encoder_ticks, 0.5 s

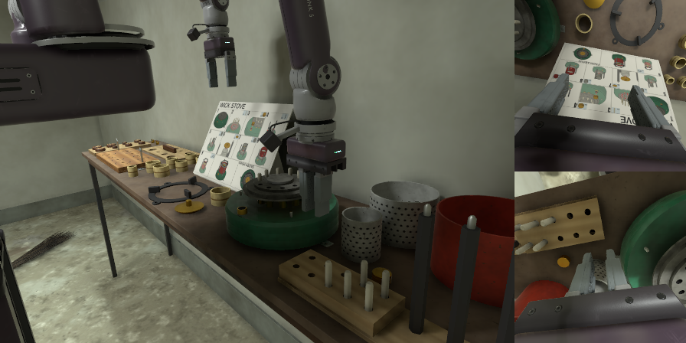R joints 11 23 71 74 2 12 -14, 365 -247 122, 0 1 -100, 0 100 1, 22. L joints 7 38 -2 101 1 43 -8, 487 240 338, 0 -1 -100, 0 100 -1, 94. Torso joints 880. Base. Camera -36 -625 352, 57 77 -28, 80 -60 -6
2175,2311,2856,2888,2076,2183,1893,22,2129,2477,2028,3200,2057,2535,1960,94,880,0,0,2048

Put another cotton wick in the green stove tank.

2383,2308,2907,2892,2062,2138,1699,23,2130,2479,2025,3200,2056,2535,1960,94,880,0,0,2048
